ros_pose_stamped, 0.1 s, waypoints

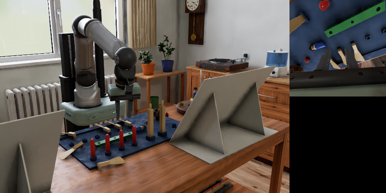R 583 -130 96, -20 6 -98, -36 -93 1, 33. Base. Camera 1387 -678 431, -75 61 -26, 63 77 -1
pose: {position: {x: 0.5825, y: -0.1296, z: 0.0956}, orientation: {x: -0.977, y: 0.184, z: 0.106, w: 0.013}}
gripper: {position: 0.0330}
base: {forward: 0.0000, left: 0.0000, turn_left: 0.000}

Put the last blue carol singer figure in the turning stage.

pose: {position: {x: 0.5809, y: -0.1070, z: 0.1027}, orientation: {x: -0.994, y: 0.071, z: 0.084, w: -0.026}}
base: {forward: 0.0000, left: -0.0003, turn_left: 0.000}
